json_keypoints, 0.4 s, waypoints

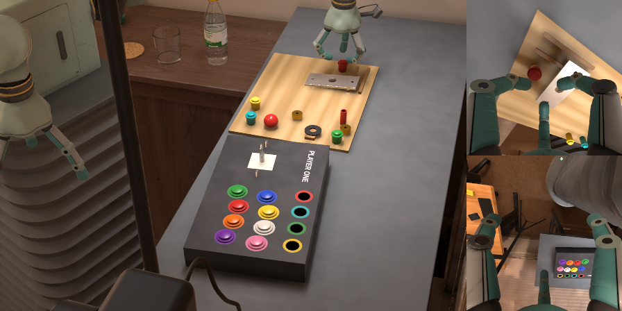R 305 -168 274, 0 0 -100, 0 100 0, 142, tips 0 -82 147, 71 41 147, -71 41 147. L 291 738 60, 0 0 -100, 100 -10 0, 44, tips 0 30 133, 26 -15 133, -26 -15 133. Base. Camera 1208 -625 1022, -55 57 -61, 74 67 -5
{"right": {"points": [305.2, -167.8, 394.2, 304.6, -249.0, 274.3, 304.8, -86.9, 274.2], "thumb": [0.0, -81.8, 146.7], "index": [70.7, 40.8, 146.7], "middle": [-70.7, 40.8, 146.7]}, "left": {"points": [291.8, 738.8, 180.0, 323.2, 735.1, 60.0, 259.7, 741.3, 60.1], "thumb": [0.0, 30.1, 132.9], "index": [25.9, -15.0, 132.7], "middle": [-25.5, -15.1, 132.6]}, "base": [0.0, 0.0, 0.000]}

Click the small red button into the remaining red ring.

{"right": {"points": [305.4, -168.1, 394.1, 304.8, -249.3, 274.2, 305.0, -87.2, 274.0]}, "left": {"points": [283.6, 759.8, 167.5, 314.9, 756.0, 47.4, 251.8, 764.3, 47.6], "thumb": [0.0, 30.2, 133.0], "index": [25.5, -14.6, 132.5], "middle": [-25.6, -15.2, 132.5]}}
